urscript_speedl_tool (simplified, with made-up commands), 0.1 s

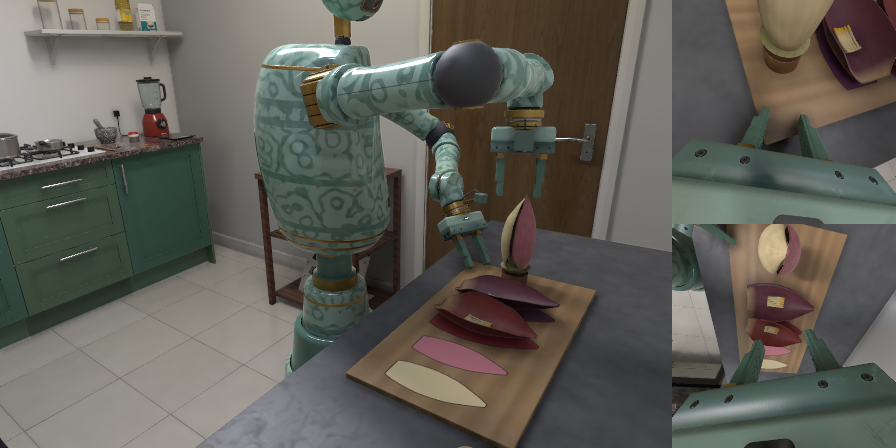R 346 258 880, -4 99 -16, 96 -1 -27, 57. L 329 486 1052, 27 76 -59, -91 0 -41, 40. Base. Camera 512, -1 34 94, 100 4 0

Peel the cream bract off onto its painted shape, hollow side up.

right: speedl(in_tool([0.055, -0.001, -0.019, -0.14, 0.15, -0.66]), a=5)
right: rq_move(123)
left: speedl(in_tool([0.000, 0.000, 0.000, 0.00, 0.00, 0.00]), a=5)
left: rq_move(163)
set_base([0.000, 0.000, 0.00])
